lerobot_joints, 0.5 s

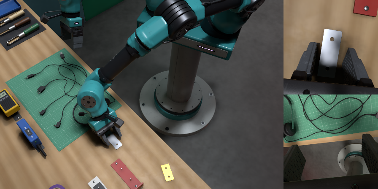R joints 19 14 139 -104 4 -70, 498 -360 153, 42 10 -90, -44 -84 -31, 94. L joints -28 74 69 -57 65 -51, 755 -57 19, 23 47 -85, 90 -43 1, 45. Camera 1159 249 1039, -51 -23 -83, -41 91 0
{"right_j1.pos": 19.2, "right_j2.pos": 13.6, "right_j3.pos": 139.2, "right_j4.pos": -104.1, "right_j5.pos": 3.6, "right_j6.pos": -69.6, "right_grip.pos": 100, "left_j1.pos": -28.0, "left_j2.pos": 74.2, "left_j3.pos": 68.9, "left_j4.pos": -56.7, "left_j5.pos": 64.8, "left_j6.pos": -51.2, "left_grip.pos": 48}

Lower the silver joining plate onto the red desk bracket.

{"right_j1.pos": 19.2, "right_j2.pos": 13.6, "right_j3.pos": 139.2, "right_j4.pos": -104.1, "right_j5.pos": 3.6, "right_j6.pos": -69.6, "right_grip.pos": 100, "left_j1.pos": -27.9, "left_j2.pos": 74.4, "left_j3.pos": 69.0, "left_j4.pos": -57.1, "left_j5.pos": 64.9, "left_j6.pos": -50.8, "left_grip.pos": 0}
